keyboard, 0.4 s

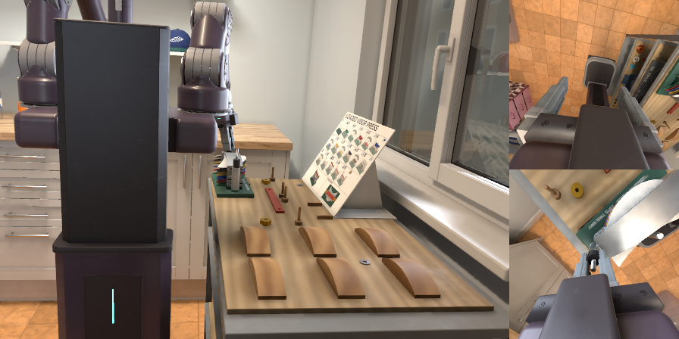R -73 322 1641, 19 98 -7, -35 0 -93, 20. L -488 165 1489, 0 100 0, 99 0 14, 94. Base. Camera 455, 1 24 97, 100 -6 0

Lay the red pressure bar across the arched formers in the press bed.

R> r8 z12
